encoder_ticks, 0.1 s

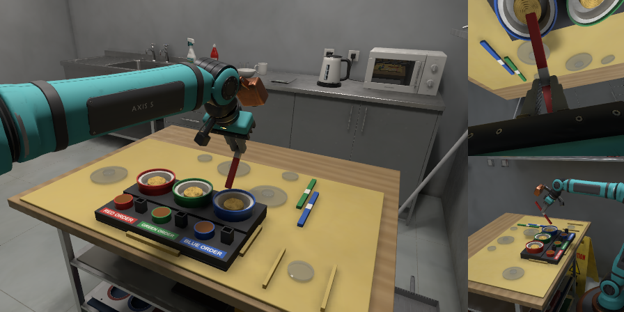R joints 18 -19 109 8 57 -14, 559 -138 217, 55 -6 -83, 11 99 0, 15. Camera -148 -383 527, 86 31 -41, 35 -94 2
2256,1827,3290,2135,2699,1889,15

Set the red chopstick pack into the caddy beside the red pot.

2171,1744,3349,2092,2629,1985,14
